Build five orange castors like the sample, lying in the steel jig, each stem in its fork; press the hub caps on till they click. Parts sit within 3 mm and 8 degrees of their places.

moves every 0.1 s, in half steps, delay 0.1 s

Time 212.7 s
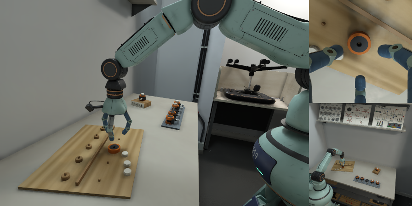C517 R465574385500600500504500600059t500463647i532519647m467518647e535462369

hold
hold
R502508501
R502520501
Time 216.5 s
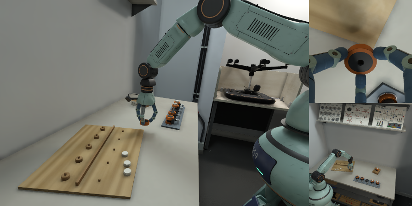C517 R497576434500600500522500598044t500470646i526515646m474516646e550455396

R557490592500512500500
R558490590501510498500
R558490590501510498500
R557490592501512498500
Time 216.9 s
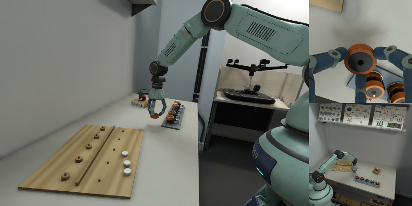C517 R510573454500600499530501595044t500470646i526515646m474516646e557456407

R557490592500512500500
R557490592502510501500
R558490590503510499500i486493495m513491495
R558490590501512498500
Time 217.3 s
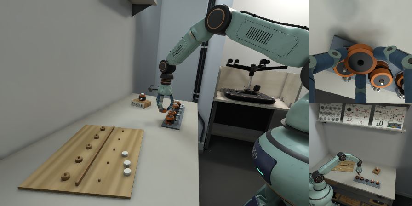C517 R523571475500600500538500592044t500470646i526515646m474516646e565460417

R557490592500512500500
R559492593500510500500
R557494589502510501500
R551496583503508499500
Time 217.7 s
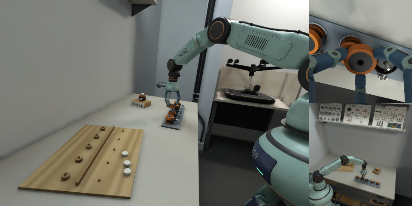C517 R536569495500600499546501589044t500470646i525515646m473515646e573468427

R542500568501504498500
R528506545
R515506524
hold
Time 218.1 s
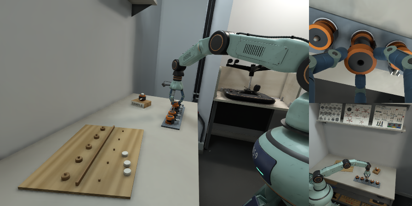C517 R543570506500600499548500588044t500470646i525515646m473515646e577478432

hold
hold
R500510500
R500520500
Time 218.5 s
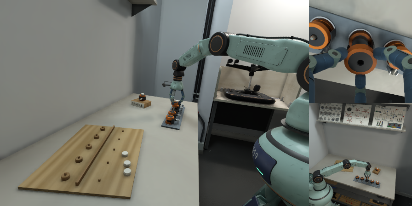C517 R543570506500600500548500588044t500470646i525515646m473515646e577478432

R500524500
R498524499
R498528499
R500528500
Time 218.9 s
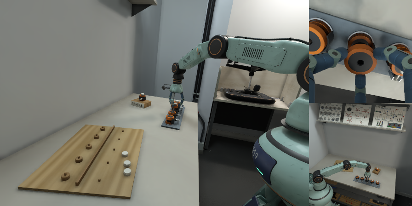C517 R542575506500600500548500588044t500470646i525515646m473515646e577481432

R500524500
R500518500
R500510500
hold
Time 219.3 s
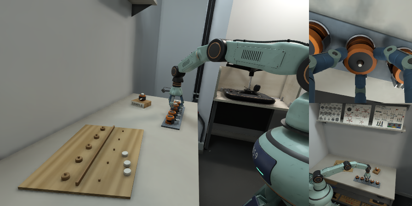C517 R543580506500600500548500588044t500470646i525515646m473515646e577485433

hold
R500500500t500507498i492495497m508495497
Rt500501500i499499500m501499500
R500500500499500502500t500498500i501501500m499501500
R500498500t500496500i503502500m497502500
R500494500t500493500i507504500m494504500
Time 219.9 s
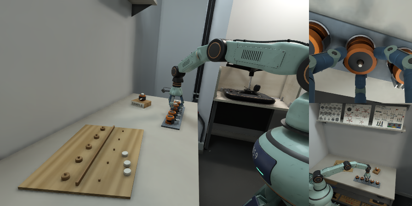C517 R543580505500600499548500588048t500468647i527516647m472516646e577485433

R500486500t500493500i507504500m493504500
R500474500t500496500i505503500m496502500
R500468500i502501500
R500478500
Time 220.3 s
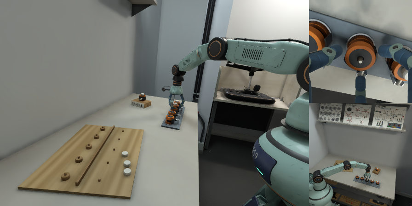C517 R542576506500600500548500588062t500461647i534520647m466520646e577481432

hold
hold
hold
R500488500t500512500i490494500m510494500
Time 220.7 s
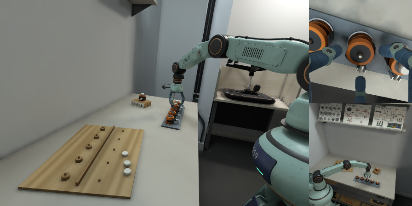C517 R542574506500600499548501588062t500461647i534520647m466519646e577481432

R499474494
R488474466t500511500i490494500m510494500
R474480433498498499500i495497500m504498500
R465486411500494500500i498499500
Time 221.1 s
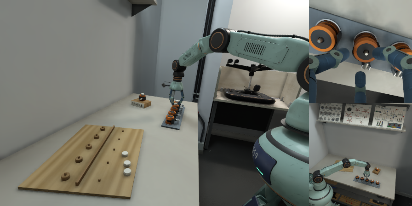C517 R540569498500600499547501588037t500474647i523513647m476513646e575470428

R463494402500492500500t500505498i494496497m506497498
R463500402498492499500t500500499i499500500m502499500
R462504404498490499500t500499500
R463504402500490500500i502501501
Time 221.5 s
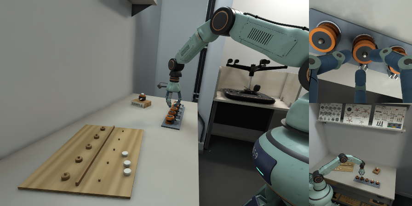C517 R531569477500600500541500591033t500476646i521512646m479512646e569456418

R463504400500492500500t500499501
R463504402498492499500
R461504401498490499500
R461504401500490500500
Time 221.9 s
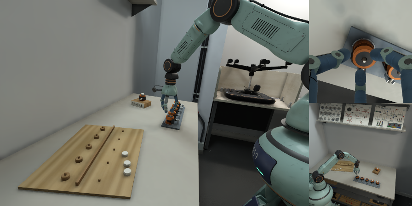C517 R523570455500600500535500594034t500474647i522512646m479512646e564448407

R463504402499490502500
R464504405497490501500
R463506402498492499500
R461506401500492500500
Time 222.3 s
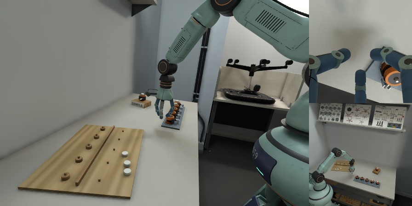C517 R515571433500600500528500596034t500475647i522512646m478512646e558443396

R461504401499490502500
R461504401497490501500
R463504402498490499500
R463504402500492500500
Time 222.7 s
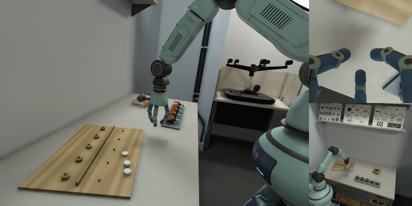C517 R507572414500600500522500598034t500475647i522512646m478512646e554442388

R461504401500492500500
R461506401500490500500
R463506402499490502500
R465504403497492501500
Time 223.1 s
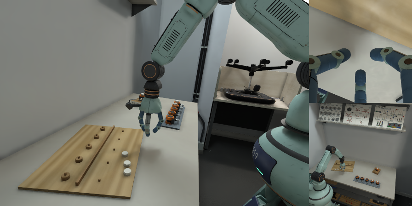C517 R498573389500600501514499599034t500475647i522512646m478512646e548442373

R463504402497492501500
R461506401500490500500
R462506404500490500500
R466504409499492502500
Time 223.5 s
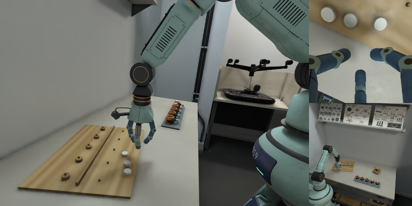C517 R489574368501600501507499600034t500475647i522512646m478512646e543444361

R469504418499492502500
R478504443
R485502464498496499500
R494500484
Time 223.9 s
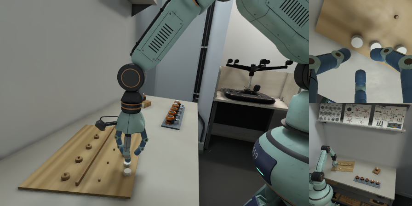C517 R484575354501600500503500600034t500475647i522512646m478512646e541447354

R498500496499500502500
hold
hold
R500510500
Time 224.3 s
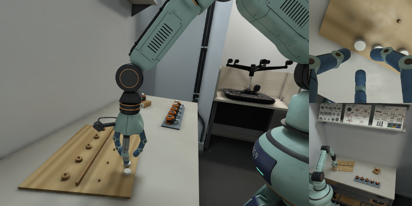C517 R484575354500600500503500600034t500475647i522512646m478512646e541447354

R500520500
R500536500
R500548500
R501550498
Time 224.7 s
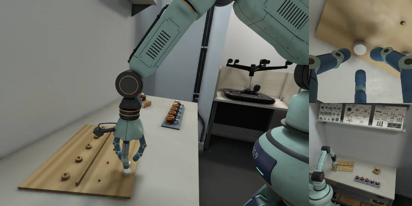C517 R484583354500600500503500600034t500475647i522512646m478512646e538452354

R500540500
R498530499
R500522500
R500512500
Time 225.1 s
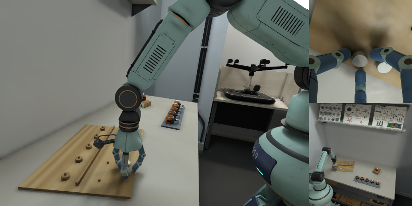C517 R484589353500600500503500600034t500475647i522512646m478512646e535456354

hold
hold
Rt500511500i491495500m509495500
Rt500503499i497498499m503498499
Rt500507497i492495497m508495497
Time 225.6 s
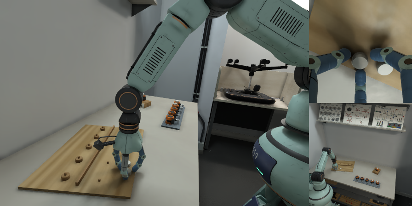C517 R484590353500600500502500600027t500478647i519511647m482511647e535457354

R502504501t500507497i492496497m508496497
hold
Rm506497498
R501496503
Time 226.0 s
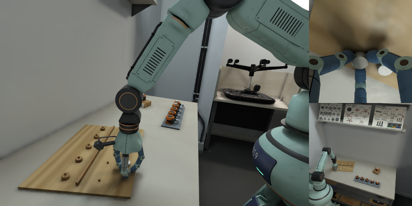C517 R484590353500600500503500600022t500480646i516509646m484509646e535457354

R503484507m506496497
R511474526i493495497
R524472556500502500500
R534472579500506500500
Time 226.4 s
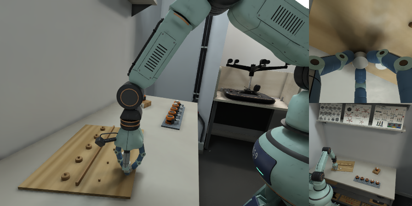C517 R486586358500600500503500600022t500481646i516510646m484509646e538453357

R538476592500510500500
R541480595501514498500
R543482599501514498500
R543484599501514498500
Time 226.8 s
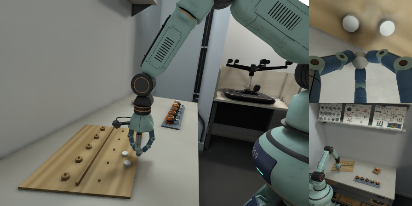C517 R495581378500600500511500599022t500481646i516509646m484509646e543446369

R543486599500514500500
R541484598500514500500
R541484598501514498500
R541484598501512498500
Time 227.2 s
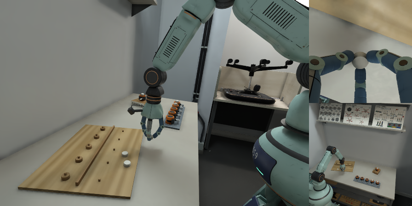C517 R504578400500600499522501598022t500481646i516509646m484509646e550443381

R541484598501512498500
R541484598501514498500
R541484598502514501500
R543484599502514501500
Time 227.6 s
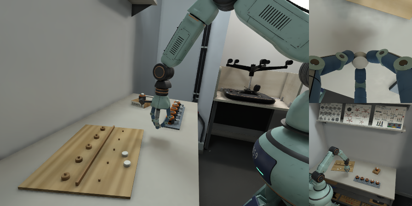C517 R512575419500600499530501595022t500481646i516509646m484509646e555443390

R541484598501512498500
R541486595501512498500
R541486598501514498500
R542488596500512500500
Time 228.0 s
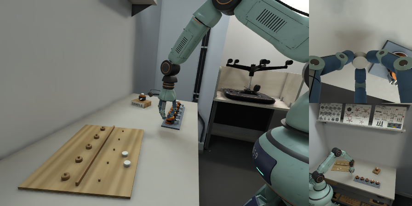C517 R523571443500600500541500591022t500481646i516509646m484509646e563444403

R540492590500510500500m507497497
R532496573
R519502548503502499500
R508502524
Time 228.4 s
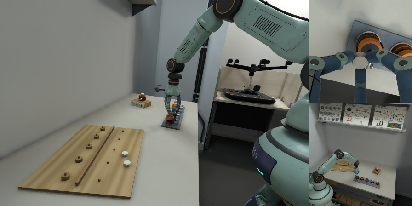C517 R531569461500600499546501589022t500481646i516509646m485509646e568448411

R503502509
hold
hold
hold
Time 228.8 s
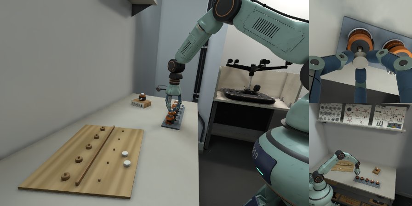C517 R531570463500600500546500589022t500481646i516509646m485509646e568448411

R499510497502500501500
R498522499502500504500
R499528502
R500528500501500503500
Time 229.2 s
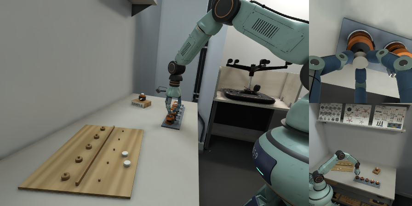C517 R531574463499600501546500589022t500481646i516509646m485509646e567450412

R500524500502500501500
R500520500
R500510500
hold
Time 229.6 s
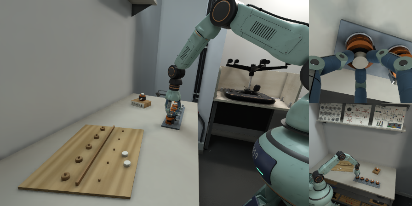C517 R531578463498600502546499589022t500481646i516509646m485509646e567452413

hold
R500498500t500504499i495496497m504497498
Rt500501499i498499499m502499499
Rt500499500i501501500m499501500
R500498500t500497500i503502500m497502500
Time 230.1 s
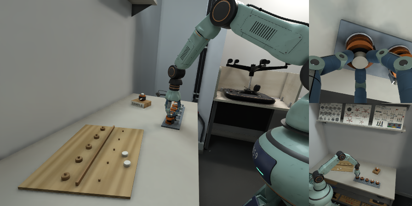C517 R531577463498600502546499589023t500480646i517509646m484509646e567452413

R500496500t500496500i504502500m496502500
R500490500m497502500
R500482500i503502500m497502500
R500478500t500499500
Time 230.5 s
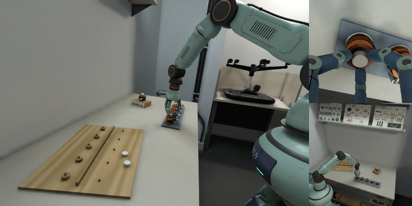C517 R531576463498600502546499589030t500476646i520511646m481511646e567451413

R500486500t500499500m498501500
hold
hold
R500502500t500506500i496497500m504497500
Rt500512500i490494500m509494500
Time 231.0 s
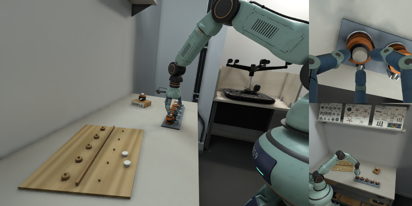C517 R531573463498600502546499589034t500475646i522513646m478513646e568450412

R500504500t500512500m509494500
Rt500502499i497499499m502499499
R500504500t500509496i488493494m512493494
R500506500t500502499i497498499m503499499
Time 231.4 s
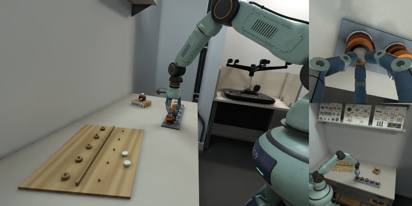C517 R531574463498600502546499589015t500485646i513508646m486508646e567450412

R500512500t500511496i487493494m513493494
R500518500t500515492i482490488m518490488
R500518500t500497502i503502503m498501503
R500522500t500500501i497498499m502499500
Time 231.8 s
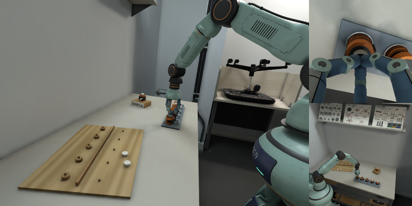C517 R531576463498600502546499589000t500493643i505503643m494503642e567451413

Rt500506497i490494494m509495494
Rt500508496i487492492m512493492
hold
R501520503
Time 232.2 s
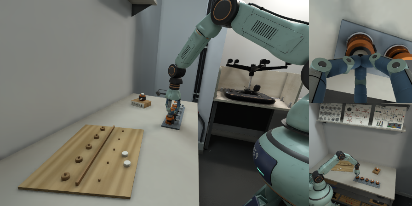C517 R531576463498600502546499589000t500493642i505503643m494503643e567451413

R501518503
R501506503t500502499i494496496m506497496
R500490500t500490502i507504501m494504501
R495462492t500483504i515509504m485509504
R488438478t500484504i515509504m485509504
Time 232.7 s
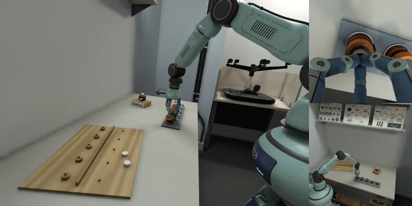C517 R530573463498600502546499589011t500485644i511506644m489506644e567449411

R475452446500498500500t500490502
R461482417500494500500
R452502405498490499500
R452506405498490499500
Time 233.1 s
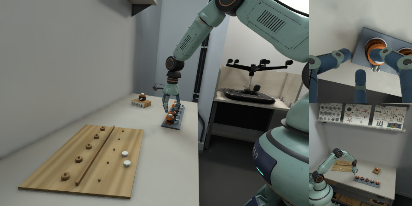C517 R524566449498600502543499590033t500475647i521512647m479512646e566442404

R455508404498490499500
R455510404500488500500
R452510405500488500500
R452510405498488499500
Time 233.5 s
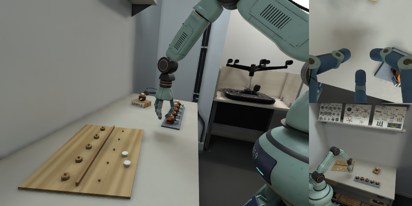C517 R512569425498600502534499594034t500475646i521512647m478513646e558440391

R454510406498488499500
R455510404498490499500
R453510403497490501500
R454510406497488501500
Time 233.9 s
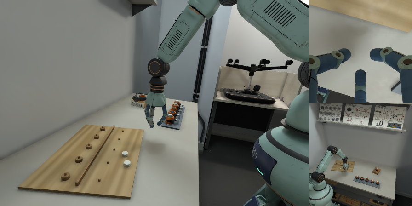C517 R502571404499600501526499597034t500475646i521512647m478513646e551441380

R454510406498488499500
R454510406498488499500
R453510403500490500500
R454510406499490502500
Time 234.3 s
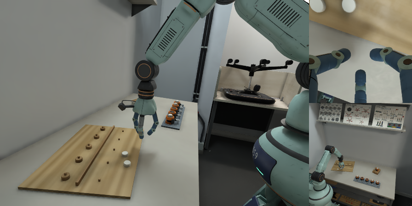C517 R492573383500600501518499598034t500475646i521512647m478513646e545444369

R456508410497488501500
R461508420498490499500
R470506443500494500500
R482506465499496502500
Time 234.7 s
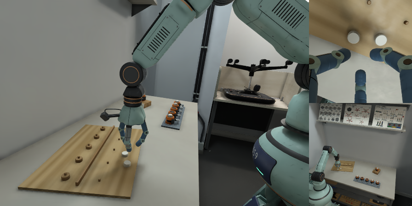C517 R483575366500600501511499599034t500475646i521512647m478513646e541448360

R492502483
hold
hold
hold
R502510501
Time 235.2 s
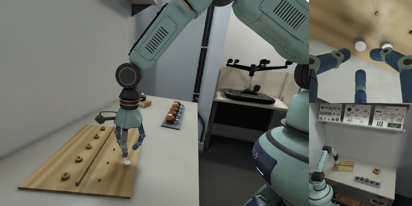C517 R482575364500600500510500600034t500475646i521512647m478513646e540448359

R502522501
R500536500
R500548500
R500548500
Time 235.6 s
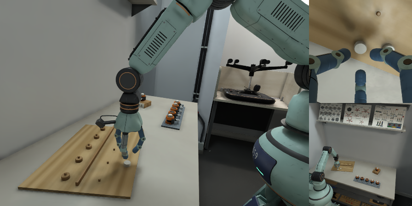C517 R482580364500600500510500600034t500475646i521512647m478513646e539451359

R499540502500500500500
R500532500
R500522500
R500512500
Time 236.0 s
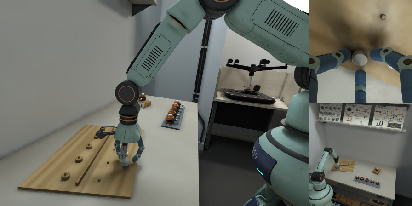C517 R482589364500600500510500600034t500475646i521512647m478513646e535458359

hold
Ri502501500
hold
Rt500506500i495497500m505497500
Rt500503500i499499500m501499500
Rt500505498i494497498m506496498
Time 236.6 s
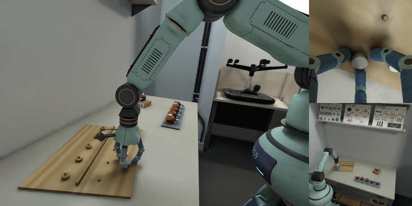C517 R482590364500600500510500600031t500477647i520512647m479512647e535459360

Rt500506497i491495496m509494496
Rt500505498i492496497
Rm506497498
R500498500
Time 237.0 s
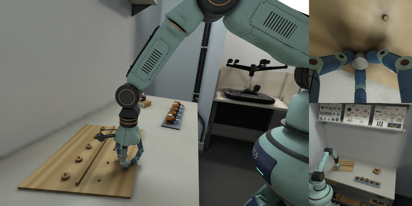C517 R482590364500600500510500600022t500481645i516509645m483509645e535459360

R502488504
R506478513i496497498
R519472541500502500500
R533474571500504500500
